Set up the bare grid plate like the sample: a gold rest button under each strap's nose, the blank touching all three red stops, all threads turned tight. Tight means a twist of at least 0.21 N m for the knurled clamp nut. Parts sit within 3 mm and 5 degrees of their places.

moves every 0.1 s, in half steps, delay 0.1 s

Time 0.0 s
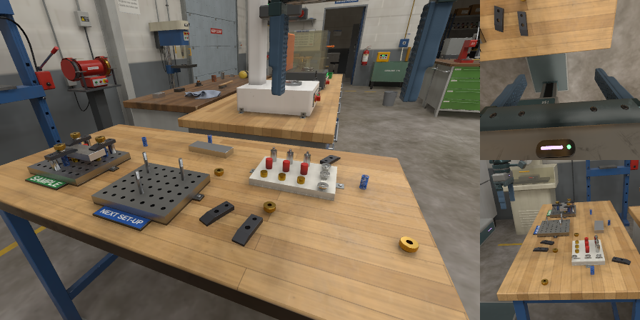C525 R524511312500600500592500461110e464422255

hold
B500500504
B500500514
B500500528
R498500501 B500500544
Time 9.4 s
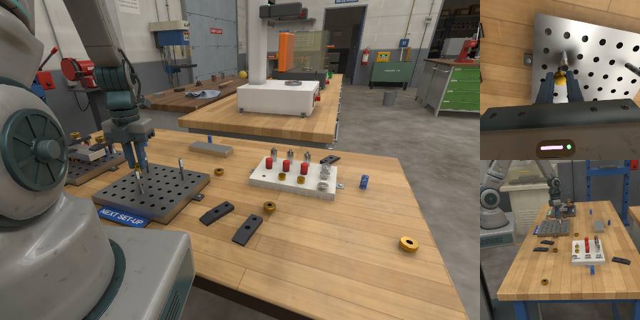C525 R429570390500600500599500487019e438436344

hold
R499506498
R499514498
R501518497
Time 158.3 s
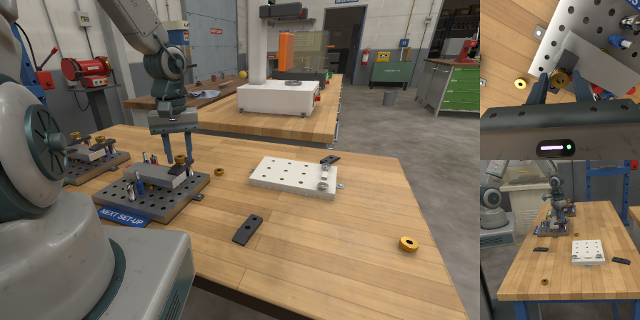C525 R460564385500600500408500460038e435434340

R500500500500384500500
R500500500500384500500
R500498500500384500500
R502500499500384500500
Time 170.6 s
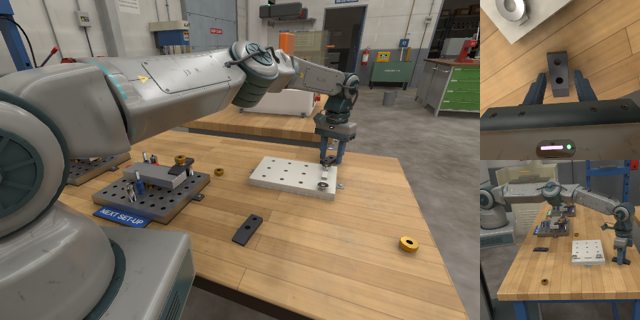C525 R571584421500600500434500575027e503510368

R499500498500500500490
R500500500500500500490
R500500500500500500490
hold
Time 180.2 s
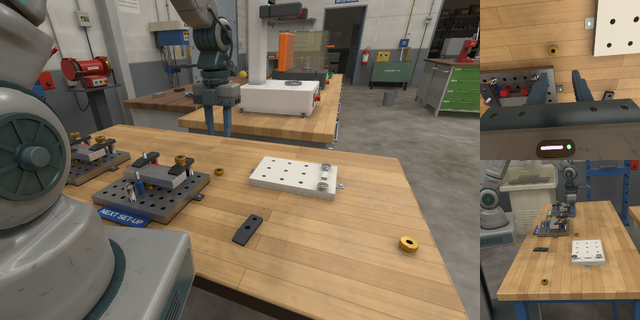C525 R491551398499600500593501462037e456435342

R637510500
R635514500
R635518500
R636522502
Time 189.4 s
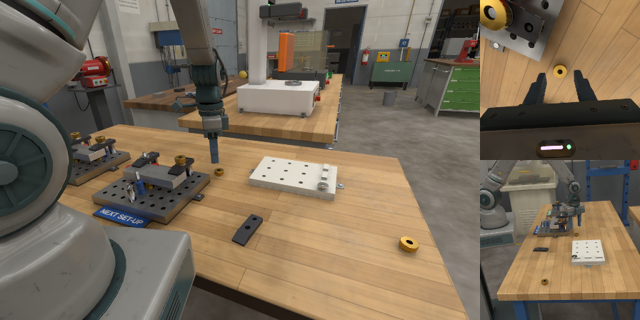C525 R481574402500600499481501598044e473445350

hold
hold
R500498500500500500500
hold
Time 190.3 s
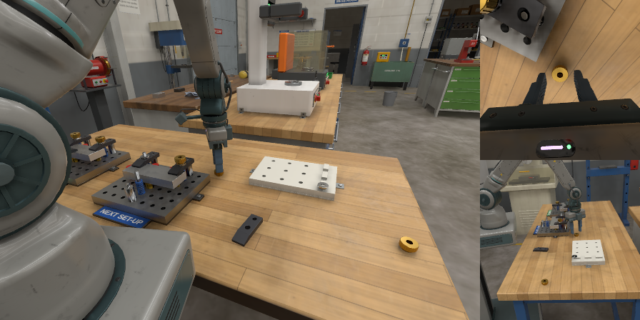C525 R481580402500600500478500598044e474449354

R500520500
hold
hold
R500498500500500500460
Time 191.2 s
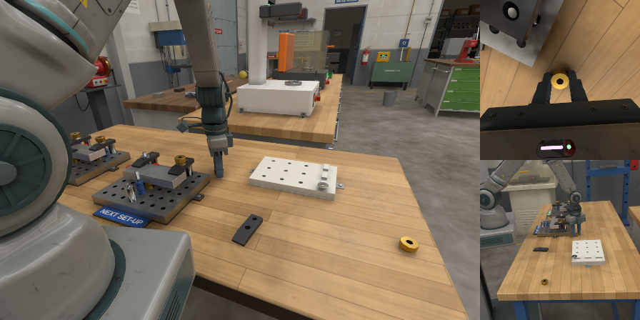C525 R482584402500600500478500598026e475450355

R500486500
R500470500500498500500
R497448499500488500500
R493432498500472500500
R473420495500450500500e484454451
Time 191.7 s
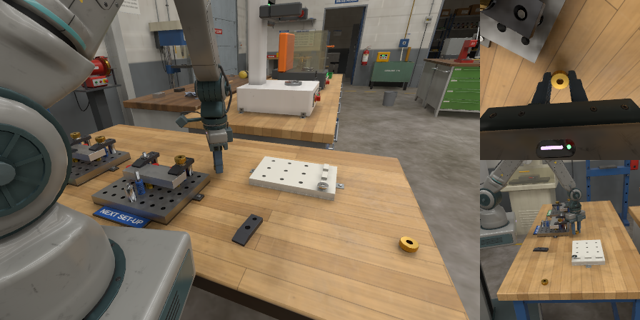C525 R481577402500600500473500596026e474445350

R446418493500430500500
R420430492500414500500
R408446490498408501500
R401462488498406501500
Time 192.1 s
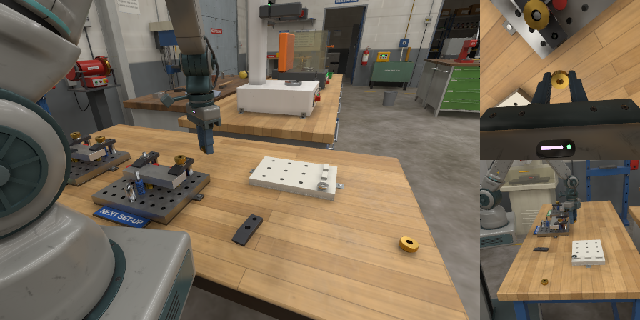C525 R470562401500600501430500571026e469437340

R396470490500404500500
R391478490500404500500
R393488489500406500500
R400498489498410501500
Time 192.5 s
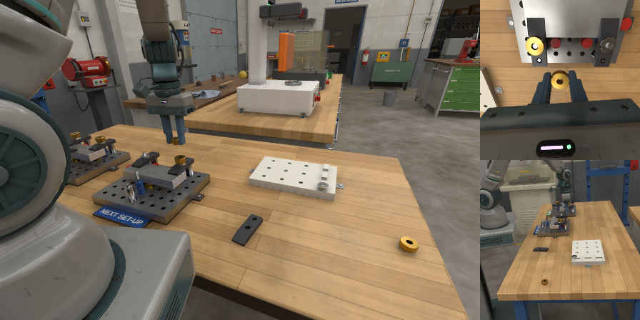C525 R449556399500600500401500513026e465435339

R410508489498418501500e511516524
R433516493500438500500e527526531
R460522496500458500500e530528529
R482514498500478500500e520518518
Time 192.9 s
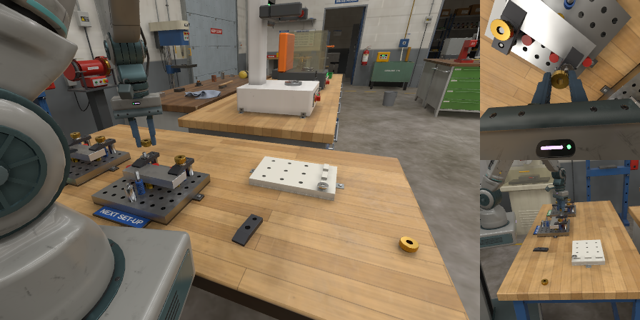C525 R433558397500600500407500463026e468439344

Re509508507
R500500500501500502500
hold
hold
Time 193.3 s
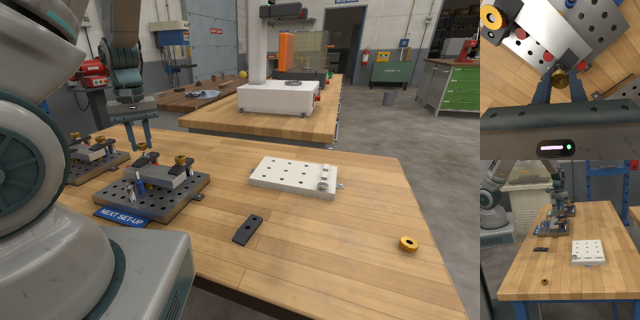C525 R432559396500600500410500457026e470440345

R500506500
R502512499e508508510
R502514499e513512512
R502512499e512512510
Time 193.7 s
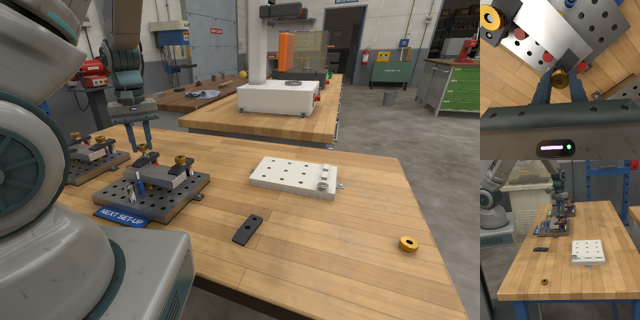C525 R432561396500600500410500457026e471441346

R502510499e507510508
R500508500500508500500
R500504500500544500500
R500502500500586500500
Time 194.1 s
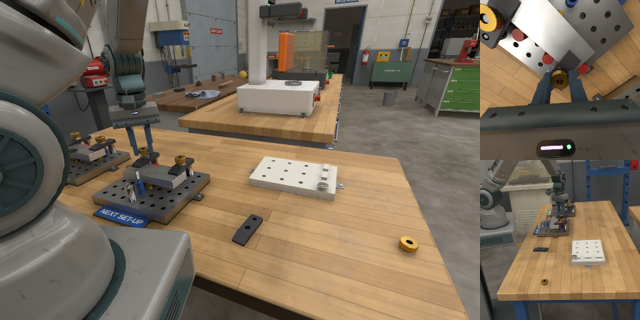C525 R432563396500600500408500461026e471442347

R500500500500610500500
R500500500500616500500
R500500500500616500500
R501500502500616500500
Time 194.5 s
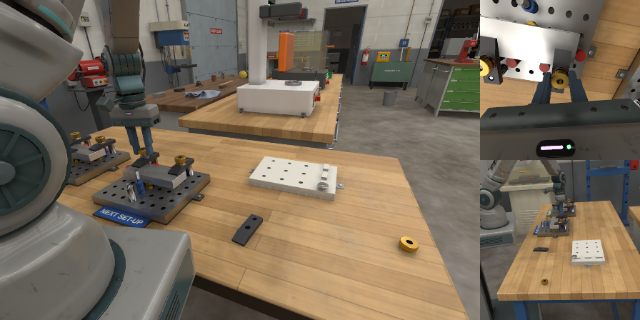C525 R432563396500600500406500533026e462439346

R501500502503616501500
R501500502502616499500
R501500502500616500500
R501500502501616502500
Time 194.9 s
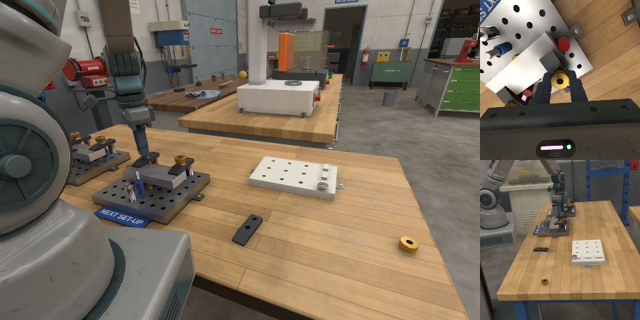C525 R432563396500600500458500591026e455437345

R501500502502616499500
R501500502502616499500
R503500501500616500500
R503500501501616502500
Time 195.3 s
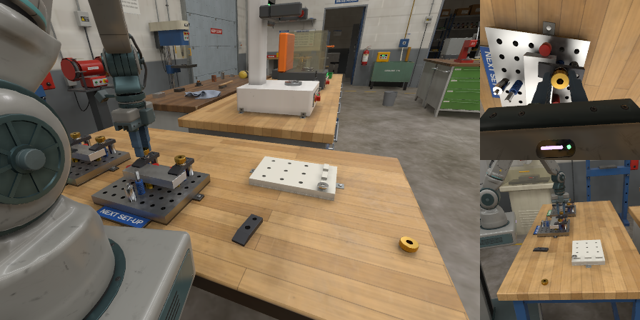C525 R432563397500600500537500593026e448436344

R503500501502616499500
R503500501502616499500
R504500500500616500500
R504500500500616500500
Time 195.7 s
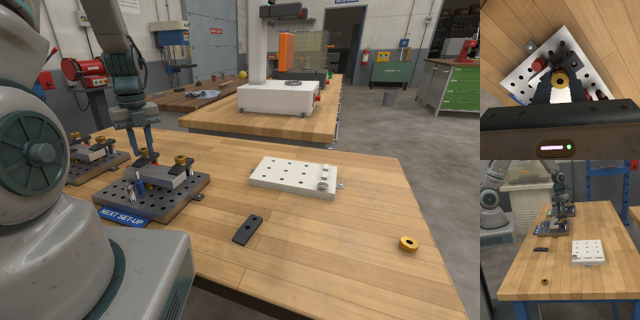C525 R432563397500600500592500538026e441435343

R504500499500616500500
R504500499500616500500
R504500499500616500500
R502500499500616500500
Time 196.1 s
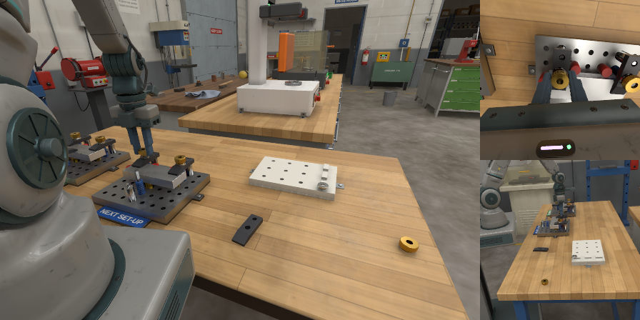C525 R432563397500600500592500460026e434435342

R502500499500616500500
R501500497500614500500
R501500497500614500500
R501500497500616500500
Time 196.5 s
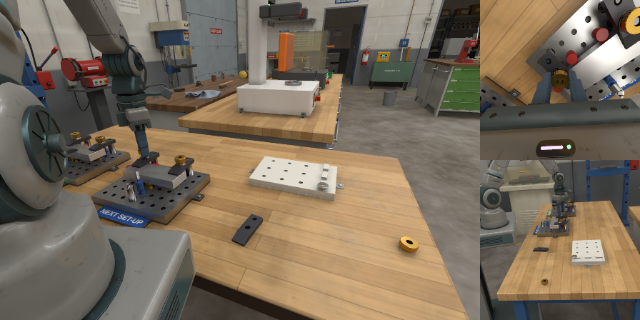C525 R432563397500600500535500406026e427436341

R501500497500616500500e456510495
R501500497500616500500
R499500498500616500500
R499500498500616500500
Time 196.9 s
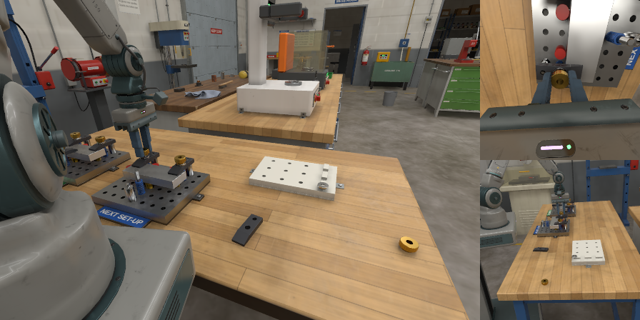C525 R432563397500600500457500410026e419438340

R500500500500616500500
R500502500500616500500e447520496
R500502500500616500500
R500502500500608500500
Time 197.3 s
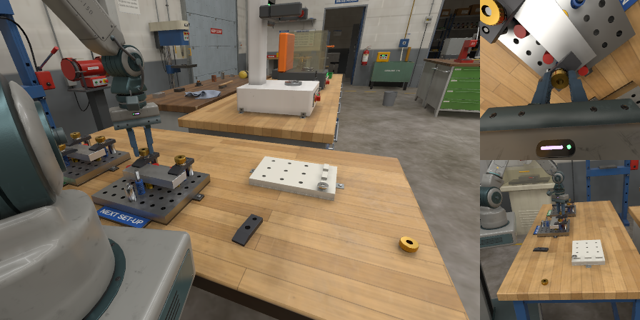C525 R432563396500600500405500468026e409442339

R500502500500572500500
hold
hold
hold
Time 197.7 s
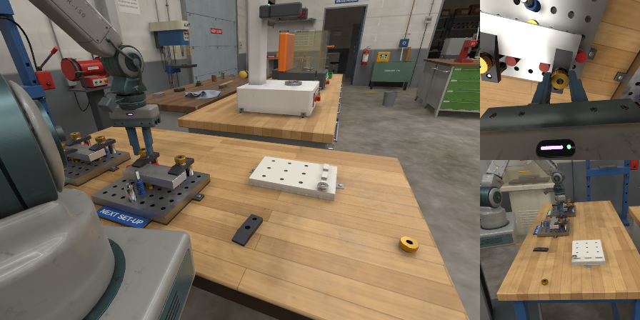C525 R432563396500600500400500510026e405444339

R500502500500500500512
hold
hold
hold
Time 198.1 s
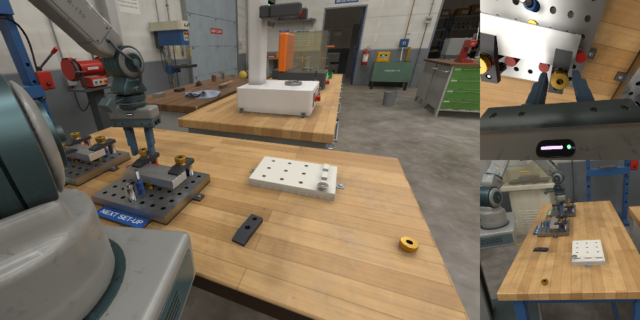C525 R432564397500600500400500510038e405444339

R500498500500476500500
R500498500500432500500
R503498501500398500500
R502498499500386500500
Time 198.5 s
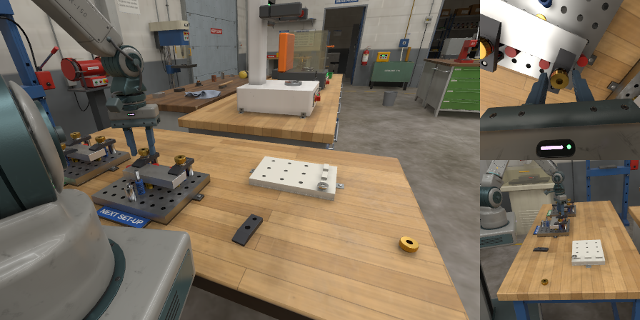C525 R432563397500600500404500471038e410442340

R502498499500384500500
R500498500500384500500
R502500499500384500500
R500500500500384500500
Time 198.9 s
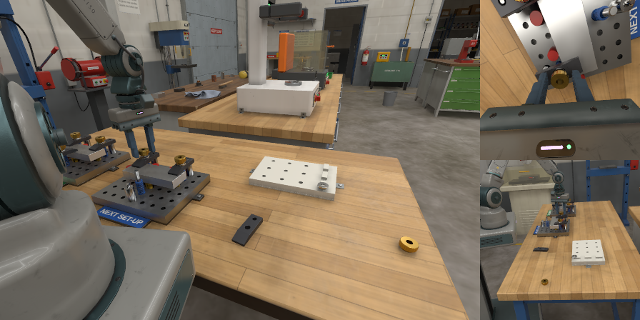C525 R432563397500600500454500411038e418438340

R500500500500384500500
R501498502500384500500
R503500501500384500500
R500500500500384500500
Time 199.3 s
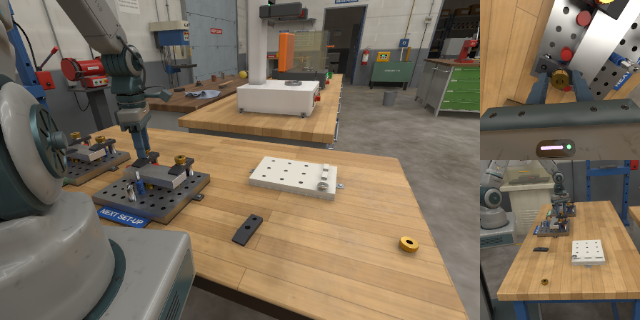C525 R432563397500600500532500405038e426436341

R500500500500384500500
R500500500500384500500
R500500500500384500500
R500500500499386498500
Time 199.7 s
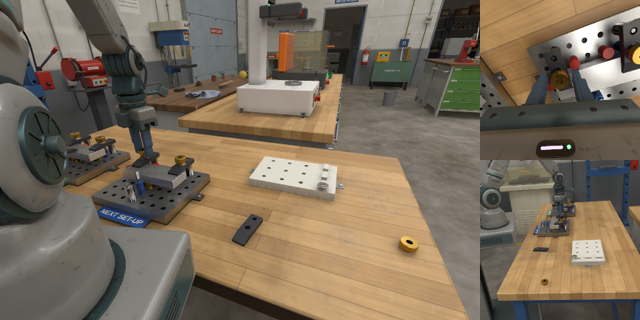C525 R432563397500600500590500457038e434435342

R500500500499386498500
R500500500499384498500
R500498500498384501500
R500498500498384501500
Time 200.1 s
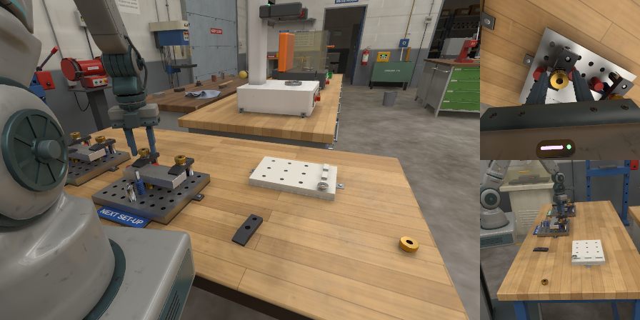C525 R432563397500600500594500535038e440435343

R500500500500384500500
R500502500500384500500
R500500500500384500500
R500500500500384500500
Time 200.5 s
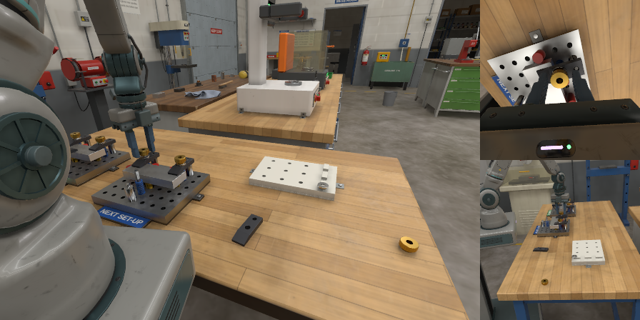C525 R432563397500600500540500592038e448436344

R498500501500384500500
R499500498499386498500
R500500500499386498500e527504505
R499500498500384500500
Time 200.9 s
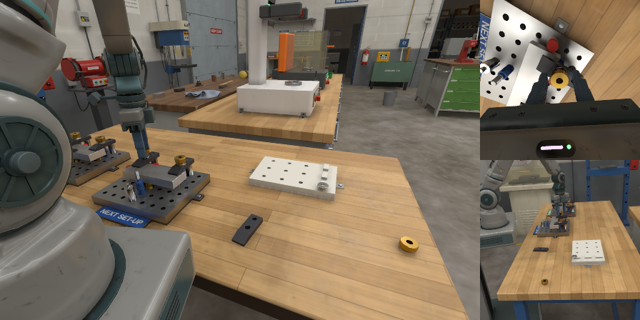C525 R432563397500600500462500592038e454437345

R500500500500384500500
R502500499500384500500
R500500500500384500500
R499500498500384500500
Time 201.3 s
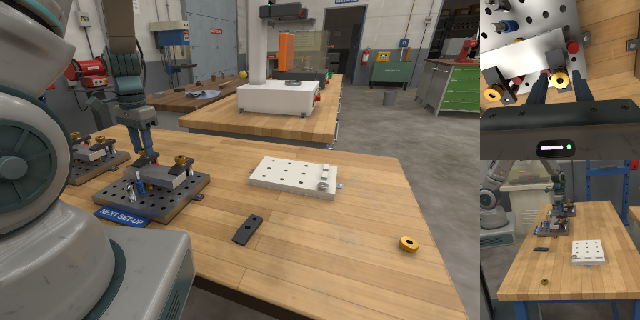C525 R432563397500600500407500536038e462439346

R500502500500384500500
R502502499499384498500
R500500500499408498500
R500500500500452500500
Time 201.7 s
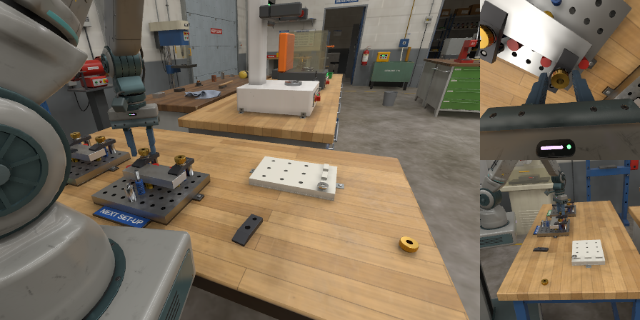C525 R432563396501600500407501462038e470442347

hold
hold
R500500500500500500462
hold
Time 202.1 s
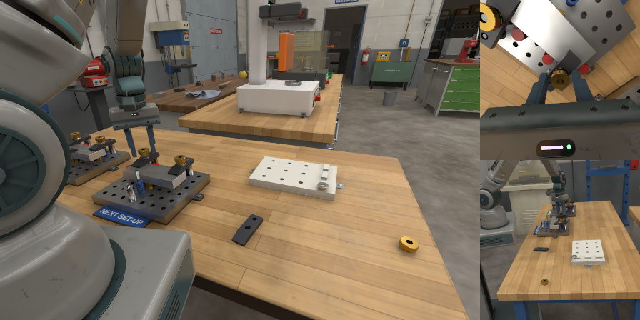C525 R432563396500600500410500457027e471442348

hold
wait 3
R500498500500546500500
R500498500500590500500
R500498500500614500500
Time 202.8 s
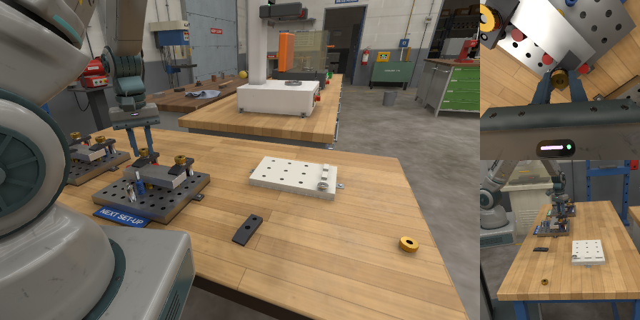C525 R432563396500600500403500474026e468441347

R500498500501616502500
R500498500501616502500
R500498500501616502500
R500498500501616502500
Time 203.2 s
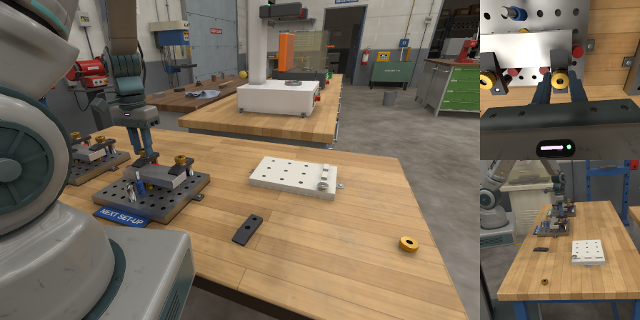C525 R432563396500600500414500551026e460438346

R500498500501616502500
R501498502500616500500
R501498502502616499500
R501498502502616499500
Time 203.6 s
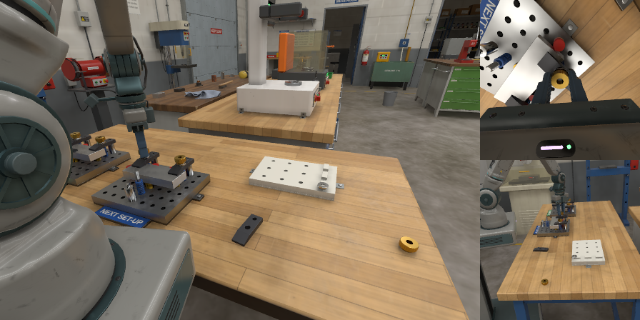C525 R432563397500600499477501597026e452436345

R501498502502616499500
R501498502503616501500
R503498501503616501500
R503498501502616499500
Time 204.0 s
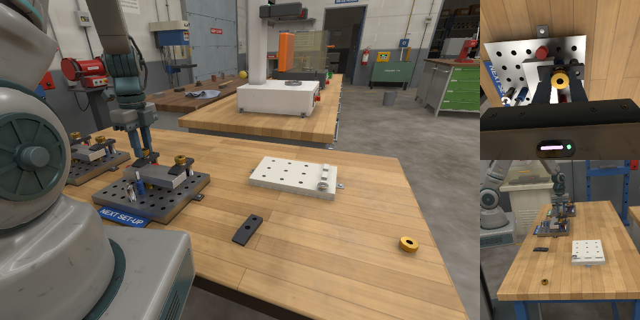C525 R432564397500600500555500584026e445435344

R503498501500616500500
R503498501500616500500
R503498501500616500500e457500493
R502498499500616500500
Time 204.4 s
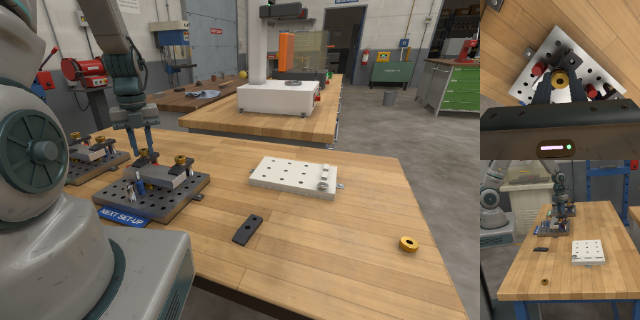C525 R432564397500600500598500519026e438435343

R502498499500616500500
R502498499500616500500
R502498499500616500500
R502498499500616500500
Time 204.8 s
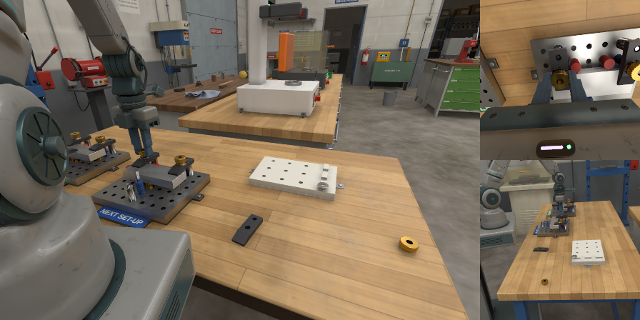C525 R432564397500600500582500442026e430436342

R502498499500616500500
R502498499500616500500
R502498499500616500500
R502498499500616500500
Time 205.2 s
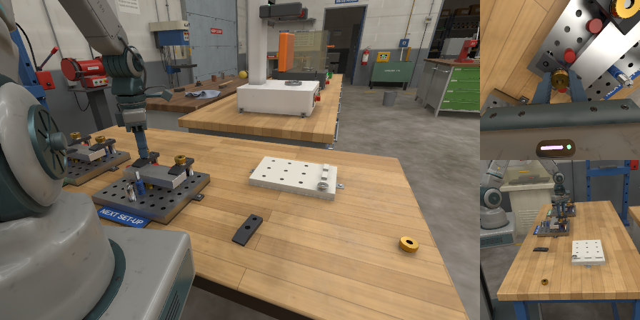C525 R432564397500600499515499401026e423437341

R502498499500614500500
R502498499500616500500
R500500500500616500500
R500500500500616500500
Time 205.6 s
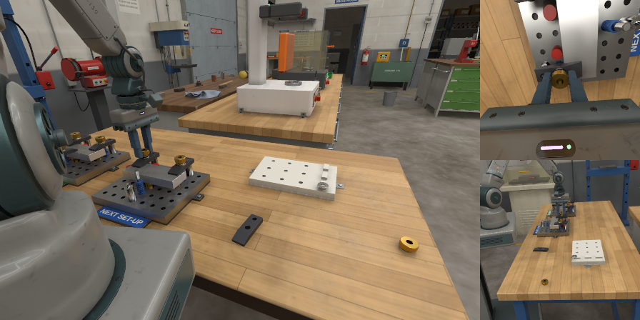C525 R432564397500600500440500420026e415439340

R500500500500616500500
R500500500500616500500
R500500500500608500500
R500500500500570500500
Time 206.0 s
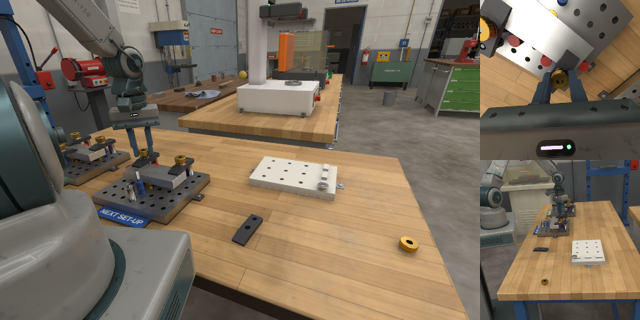C525 R432564397500600500401500488026e407443340

R500500500500530500500
hold
hold
R500500500500500500512
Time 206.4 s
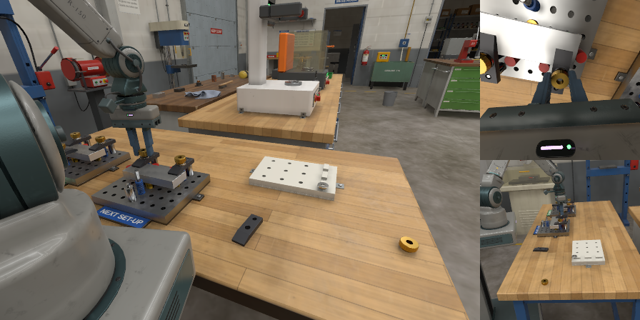C525 R432564397500600500400500510026e405444339

hold
hold
hold
R500500500500492500500
R502500499500454500500
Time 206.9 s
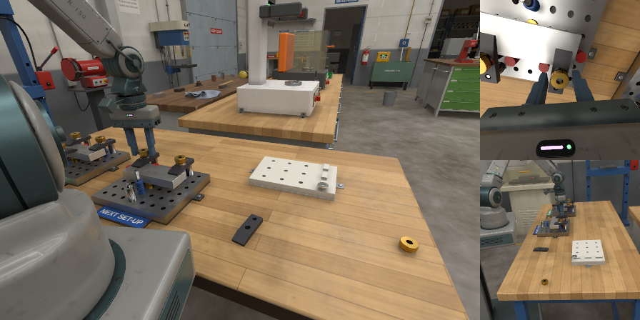C525 R432564397500600500400500510038e405444339

R502498499500414500500
R502498499500390500500
R500498500500384500500
R500500500500384500500
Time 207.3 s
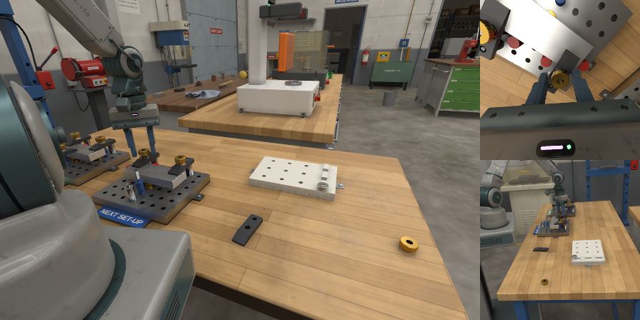C525 R432564397500600500412500453038e413440340

R500500500500384500500
R502500499500384500500
R502498499500384500500
R502498499500384500500
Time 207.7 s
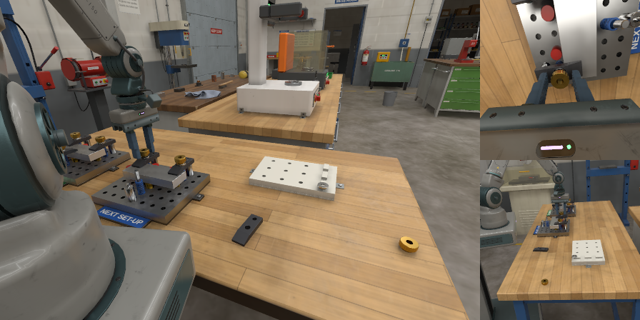C525 R432564397500600500473500404038e421438341

R500498500500384500500
R500500500500384500500
R500500500500384500500
R501500502500384500500
